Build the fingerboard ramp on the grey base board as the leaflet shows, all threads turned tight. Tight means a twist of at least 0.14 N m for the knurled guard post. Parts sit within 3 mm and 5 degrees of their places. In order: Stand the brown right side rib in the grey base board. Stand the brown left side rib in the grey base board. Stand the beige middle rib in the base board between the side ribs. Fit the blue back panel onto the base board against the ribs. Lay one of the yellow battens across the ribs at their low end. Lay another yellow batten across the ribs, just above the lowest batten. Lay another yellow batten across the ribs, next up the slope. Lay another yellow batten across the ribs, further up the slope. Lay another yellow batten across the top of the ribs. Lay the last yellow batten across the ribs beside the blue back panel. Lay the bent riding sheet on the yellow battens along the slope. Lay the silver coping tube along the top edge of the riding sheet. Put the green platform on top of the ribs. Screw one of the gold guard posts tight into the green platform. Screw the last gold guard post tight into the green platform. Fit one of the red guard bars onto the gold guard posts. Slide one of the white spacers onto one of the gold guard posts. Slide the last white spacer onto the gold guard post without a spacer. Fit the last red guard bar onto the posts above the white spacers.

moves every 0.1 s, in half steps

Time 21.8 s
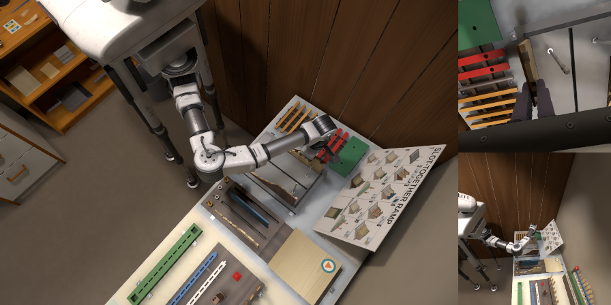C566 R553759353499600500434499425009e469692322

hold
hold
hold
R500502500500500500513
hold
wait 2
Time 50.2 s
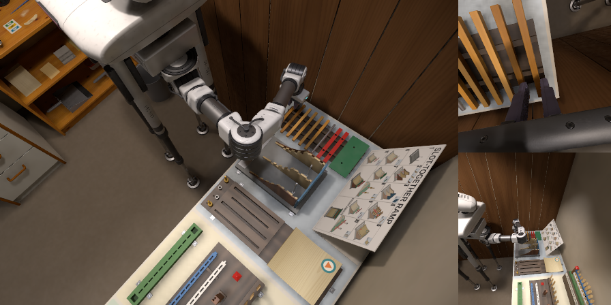C566 R543769417507600506424501565019e496687337

hold
hold
hold
hold
R499524498502502500500
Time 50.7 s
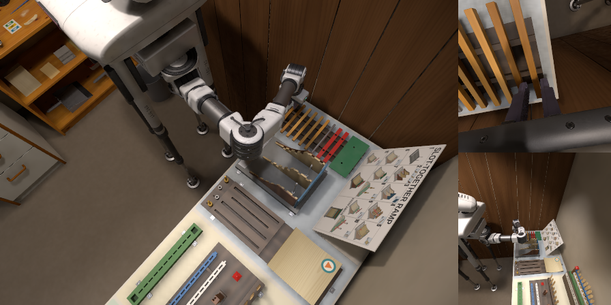C566 R543770417507600507424501565019e496687337

R497546497
R500552498
R502542500
R501524502
hold
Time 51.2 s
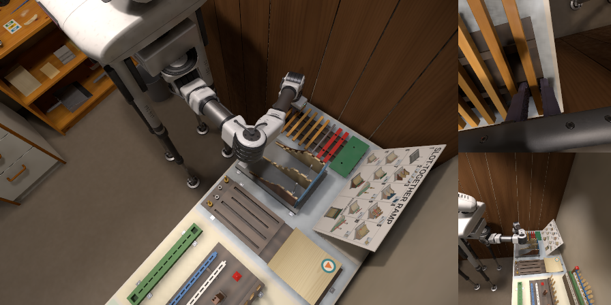C566 R543780417507600507425500566019e497693337

R500500500
R500500500500500500489
hold
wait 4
R498500500500500500497
R498500500500500500497
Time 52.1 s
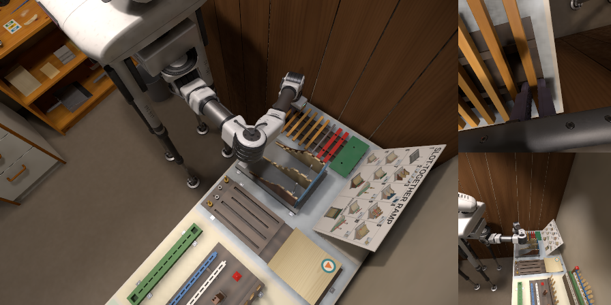C566 R543780417507600507425500566011e497693337

R500500500500500500497
R500500500500500500497
R500500500500500500497
R500500500500500500504
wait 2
R495470480
R486442457
R475448428502500499500
